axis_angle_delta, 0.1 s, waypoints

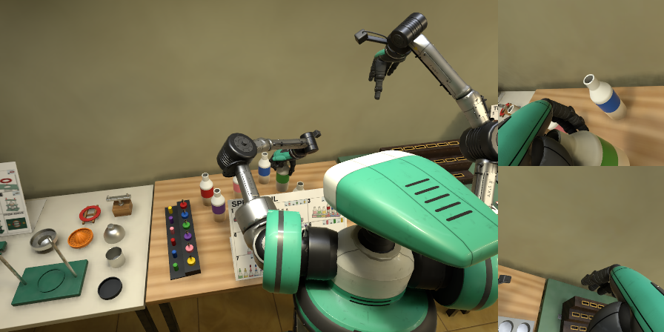R 496 -58 606, -1 0 -100, 100 -9 0, 96, tips 15 -12 123, 21 106 124, 4 106 125, -13 107 122, -28 104 102. L 574 192 180, 1 0 -100, -52 -85 -1, 48, tips 15 -12 124, 24 -74 126, 6 -75 125, -10 -41 57, -21 -41 52. Base. Camera -404 235 1049, 75 7 -66, 10 -100 0

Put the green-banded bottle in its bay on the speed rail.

right position: 0.1 0.0 0.0; rotation: -0.29 -0.27 0.92 0.5
left position: -7.1 0.1 0.2; rotation: -0.03 0.38 0.92 2.3; gripper: 3.4; thumb: 0.1 -2.6 -0.4; index: -0.1 1.3 -0.2; middle: -0.1 1.3 -0.3; ring: 0.0 0.0 0.0; little: 0.1 0.1 0.1
base: 0.0 0.0 0.0
